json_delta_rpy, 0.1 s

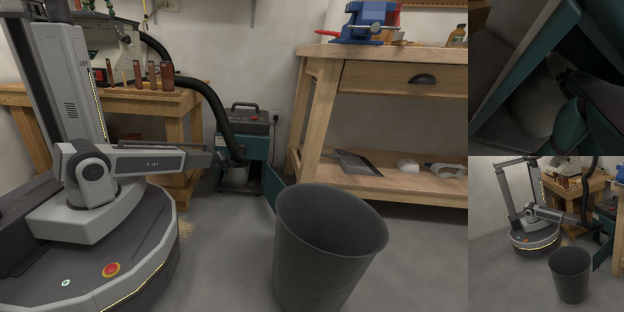R 438 601 144, 7 15 -99, 24 96 16, 93, tips 14 -37 105, 21 131 99, 4 132 103, -13 133 99, -32 123 77. Camera 570 -532 842, -8 89 -45, 99 11 4

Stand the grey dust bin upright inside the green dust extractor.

{"arm": {"position": {"x": -2.5, "y": -12.5, "z": 6.4}, "rotation": {"roll": -0.2, "pitch": -0.2, "yaw": -0.7}}}
